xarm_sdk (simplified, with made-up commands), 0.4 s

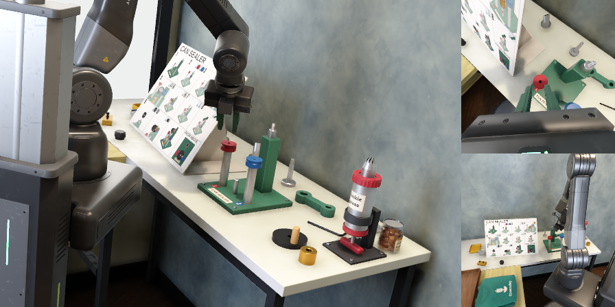R 322 -283 184, 47 1 -88, 3 -100 0, 26. Base. Camera -1194 -546 642, 93 15 -33, 21 -97 14
arm.set_servo_cartesian([321.9, -282.7, 183.6, 179.7, -28.2, 1.8])
arm.set_gripper_position(197)
base.move(0.0, 0.0, 0.0)

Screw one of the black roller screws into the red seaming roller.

arm.set_servo_cartesian([385.0, -204.4, 166.8, 179.9, -18.9, 27.2])
base.move(-0.1, -0.1, 0.0)
